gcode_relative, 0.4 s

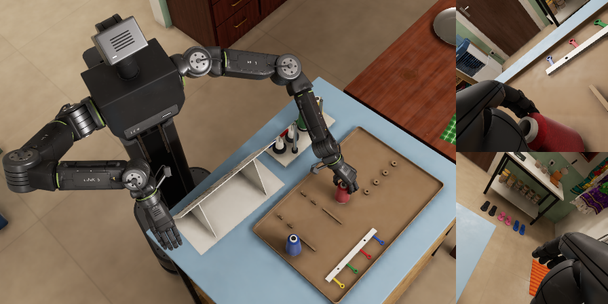R 534 -118 470, 0 0 -100, 100 0 0, 81, tips 13 -10 103, 18 89 104, 3 90 105, -11 90 102, -24 88 86. L 539 500 90, 0 0 -100, -91 -42 0, 41, tips 12 -11 105, 20 -65 105, 6 -65 105, -8 -34 55, -18 -33 50. Base. Camera 1179 -143 1763, -51 18 -84, 49 86 -11

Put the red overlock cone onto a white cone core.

T2 G91 G1 X0.0 Y0.0 Z0.0 A0.0 B0.0 C0.0 S24.3
T2 M100 (thumb) 1.0 -8.7 -1.5
T2 M100 (index) -0.3 3.3 -0.8
T2 M100 (middle) -0.5 2.8 -1.3
T2 M100 (ring) 0.0 0.0 -1.0
